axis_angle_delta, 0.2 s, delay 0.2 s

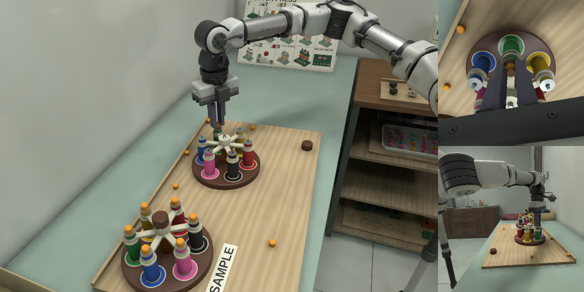R 764 85 120, 0 0 -100, -54 -84 0, 13. Base. Camera 406 742 576, 39 -71 -58, -89 -45 -5

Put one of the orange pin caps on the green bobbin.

position: 0.0 0.0 -0.3; rotation: 0.60 -0.76 -0.23 0.1; gripper: 2.6
base: 0.0 0.0 0.0
